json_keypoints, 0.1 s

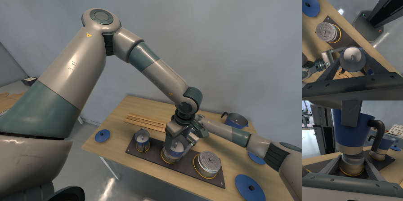R 421 -18 45, -75 57 -35, 60 80 0, 88. L 407 -29 180, 0 0 -100, -75 66 0, 99. Base. Camera 139 21 640, 75 21 -63, 26 -96 0
{"right": {"points": [510.3, -85.8, 86.8, 387.9, -61.1, 45.0, 453.2, 25.3, 45.3]}, "left": {"points": [407.9, -28.5, 299.7, 362.9, 10.5, 179.7, 452.0, -68.5, 179.7]}, "base": [0.0, 0.0, 0.000]}

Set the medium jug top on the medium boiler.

{"right": {"points": [509.9, -85.2, 85.9, 390.6, -56.3, 44.2, 449.9, 22.1, 44.6]}, "left": {"points": [412.4, -23.2, 297.9, 371.1, 12.7, 177.9, 453.1, -60.1, 178.0]}}
